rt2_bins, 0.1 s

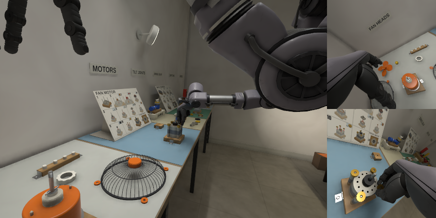R 435 -551 103, 0 0 -100, 48 -88 0, 10, tips 15 35 124, 22 59 125, 5 61 125, -12 41 58, -27 39 53. L 602 157 394, 0 0 -100, -100 0 0, 96, tips 15 12 123, 26 -105 124, 5 -106 125, -16 -106 122, -40 -102 103. Base. Camera 406 342 360, 15 -97 -20, -99 -16 5

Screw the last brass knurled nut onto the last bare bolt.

0 128 128 128 128 128 105 255 128 128 128 128 128 128 128 128 128 128 128 128 128 129 127 128 128 128 128 128 128 0 128 128 128 128 128 128 128 128 128 128 128 128 128 128 128 128 128 128
